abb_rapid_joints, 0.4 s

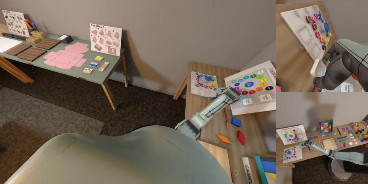R joints 26 38 71 5 -64 -49, 772 -330 74, 9 -46 -88, 98 22 -1, 32, tips 19 21 149, 19 89 149, 8 54 75, -13 51 68. Torso joints 576. Base. Camera 92 36 765, 49 29 -82, 51 -86 0
MoveAbsJ [25.9,38.0,70.7,4.9,-64.3,-48.5], vmax, fine, tool0;
g_MoveTo 31.5;
Set_thumb [19.3,21.0,148.5];
Set_index [19.2,89.3,149.5];
Set_middle [8.2,54.0,75.2];
Set_ring [-13.4,51.4,67.6];
Set_torso [576.3];
Set_base [0.0,0.0,0.0];

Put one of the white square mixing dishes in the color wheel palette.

MoveAbsJ [21.2,48.5,48.8,1.6,-52.3,-43.7], vmax, fine, tool0;
g_MoveTo 16.1;
Set_thumb [19.7,33.9,146.6];
Set_index [21.7,76.4,147.7];
Set_middle [8.2,53.2,75.9];
Set_ring [-13.3,50.6,68.1];
